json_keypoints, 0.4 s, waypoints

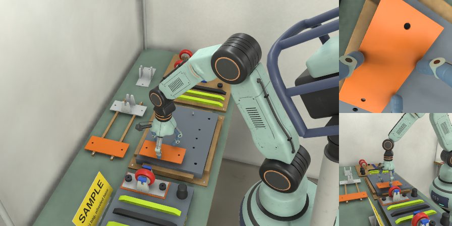R 345 -217 66, 0 0 -100, -22 -98 0, 70, tips 0 -53 146, 30 21 145, -34 21 146. Base. Camera 271 689 1074, 4 -73 -68, -100 -7 1
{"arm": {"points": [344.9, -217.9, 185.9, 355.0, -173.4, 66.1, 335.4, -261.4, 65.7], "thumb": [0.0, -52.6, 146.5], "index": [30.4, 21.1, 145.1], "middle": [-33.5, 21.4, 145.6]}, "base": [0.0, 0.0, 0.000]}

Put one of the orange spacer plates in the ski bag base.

{"arm": {"points": [348.5, -218.6, 184.2, 357.0, -181.2, 64.4, 340.6, -255.1, 64.0], "thumb": [0.0, -46.1, 146.3], "index": [27.8, 16.3, 144.2], "middle": [-32.1, 18.4, 145.1]}, "base": [-0.1, -0.1, 0.000]}
